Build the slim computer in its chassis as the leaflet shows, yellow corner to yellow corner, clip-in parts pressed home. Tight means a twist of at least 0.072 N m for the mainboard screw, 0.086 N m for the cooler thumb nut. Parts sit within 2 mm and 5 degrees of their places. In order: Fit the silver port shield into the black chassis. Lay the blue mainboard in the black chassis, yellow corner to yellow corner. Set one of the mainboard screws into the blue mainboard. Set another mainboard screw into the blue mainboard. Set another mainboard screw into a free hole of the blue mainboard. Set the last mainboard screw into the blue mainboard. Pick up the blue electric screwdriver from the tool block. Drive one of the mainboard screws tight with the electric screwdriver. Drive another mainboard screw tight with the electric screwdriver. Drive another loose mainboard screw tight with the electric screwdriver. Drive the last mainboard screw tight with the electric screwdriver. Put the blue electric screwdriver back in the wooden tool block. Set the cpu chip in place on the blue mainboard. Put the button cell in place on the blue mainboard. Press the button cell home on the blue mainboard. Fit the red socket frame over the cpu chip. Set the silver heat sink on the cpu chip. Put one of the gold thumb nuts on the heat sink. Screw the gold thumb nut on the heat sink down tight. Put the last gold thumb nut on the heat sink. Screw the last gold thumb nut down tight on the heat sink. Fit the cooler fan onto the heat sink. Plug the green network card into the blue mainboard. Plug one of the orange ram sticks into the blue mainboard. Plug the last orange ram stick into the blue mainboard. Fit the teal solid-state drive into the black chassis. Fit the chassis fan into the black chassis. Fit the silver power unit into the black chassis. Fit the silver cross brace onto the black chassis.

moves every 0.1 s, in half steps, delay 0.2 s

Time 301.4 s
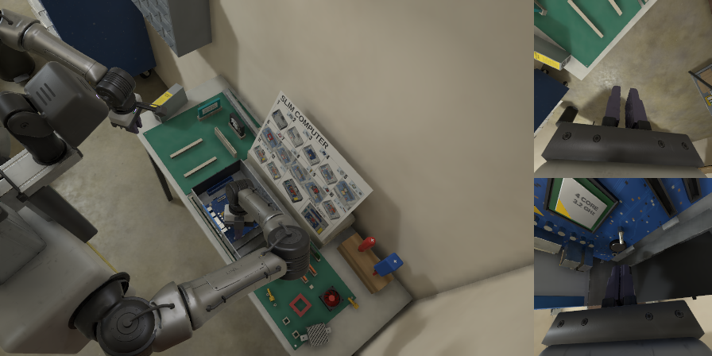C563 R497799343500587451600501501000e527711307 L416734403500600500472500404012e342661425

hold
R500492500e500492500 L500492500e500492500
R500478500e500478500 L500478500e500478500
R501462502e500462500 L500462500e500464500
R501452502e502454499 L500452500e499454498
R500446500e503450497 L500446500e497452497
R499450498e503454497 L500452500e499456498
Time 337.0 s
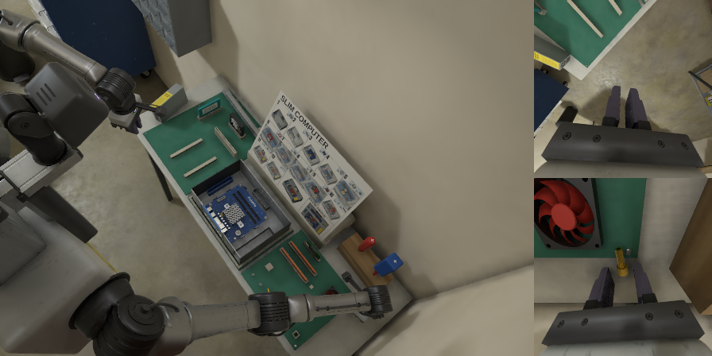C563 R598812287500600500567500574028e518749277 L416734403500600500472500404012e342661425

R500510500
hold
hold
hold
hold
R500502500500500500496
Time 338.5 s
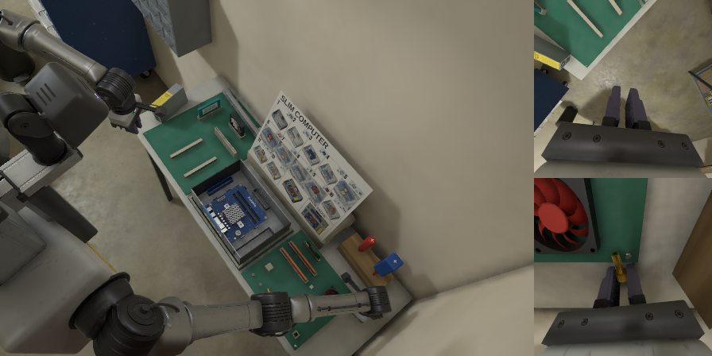C563 R598814288500600500567500574015e520747277 L416734403500600500472500404012e342661425

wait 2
R497474500
R493446498500504500500
R471440488500518500500
R442450476500536500500
R413470464500552500500
R395490456498564501500
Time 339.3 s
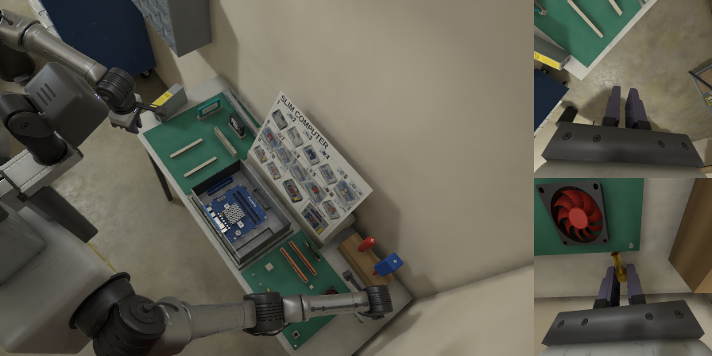C563 R594804286500600500573500568014e515752277 L417734403500600500472500404012e342661425

R390504453500568503500
R391512454500566503500
R421526468498548501500
R463544485500524500500
R492544497500508500500
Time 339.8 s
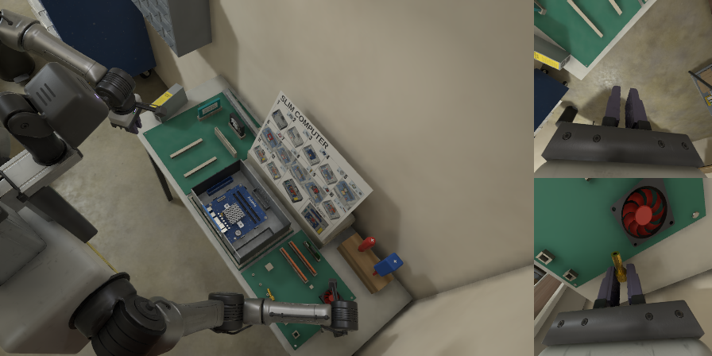C563 R568803275500600500598500520014e490770280 L416734403500600500472500404012e342661425

R499534498
R500522500
R500514500
hold
hold
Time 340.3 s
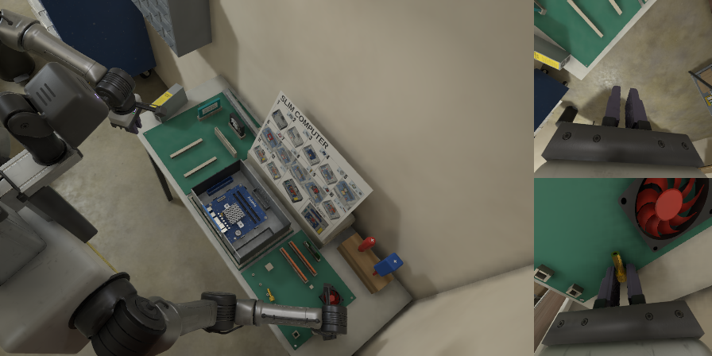C563 R565812274500600500599500514014e484772280 L416734403500600500472500404012e342661425

hold
R500500500500500500510
R500500500500500500508
hold
hold
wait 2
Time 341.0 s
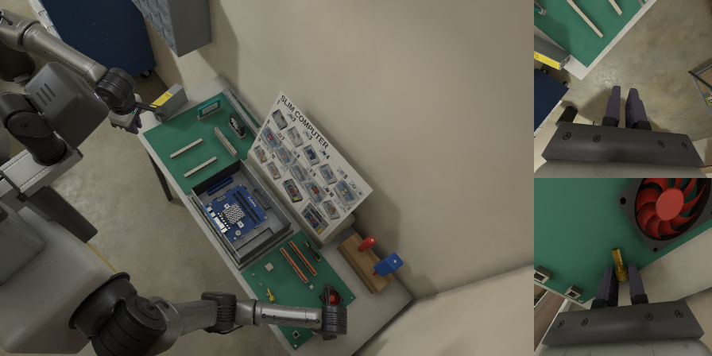C563 R566812274500600500599500514019e484773280 L416734403500600500472500404012e342661425

R500494500
R500476503
R498462513500500500518
R496462538
R492472560
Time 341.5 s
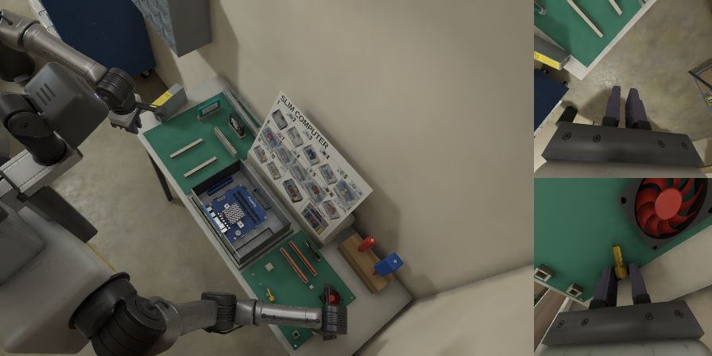C563 R565812274500600500599500514022e484772280 L416734403500600500472500404012e342661425

R492482560
R494490545
R499494520
hold
R500500500
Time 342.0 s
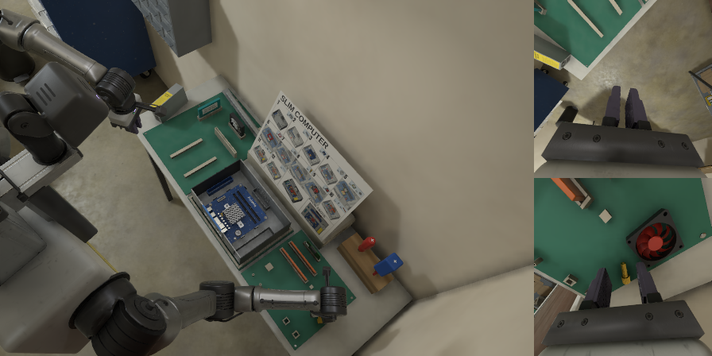C563 R564804286500600500599500514040e483771288 L416734403500600500472500404012e342661425

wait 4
R500500500500500500496
hold
hold
R500500500500500500496
hold
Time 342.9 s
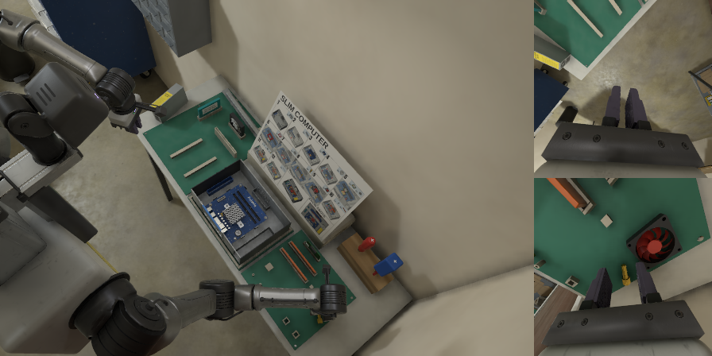C563 R564803287500600500599500514036e483771288 L416734403500600500472500404012e342661425

R500500500500500500496
hold
R500500500500500500496
hold
R500500500500500500496
